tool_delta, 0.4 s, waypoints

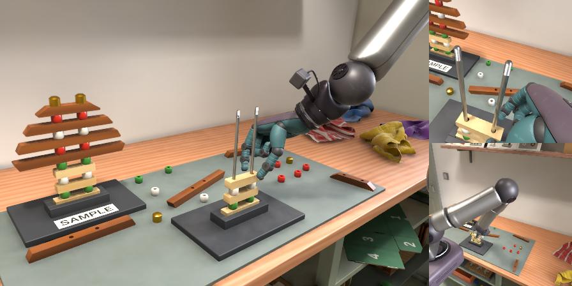R 88 279 648, -36 89 -28, -62 0 79, 17, tips 16 24 125, 15 69 125, 7 44 66, -10 41 60, -22 40 54. Base. Camera 394, 1 33 94, 100 -4 0

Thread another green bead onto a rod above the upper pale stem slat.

R486539459500500500499t499500500i500501500m500499507r500499505l500500503 B500501500
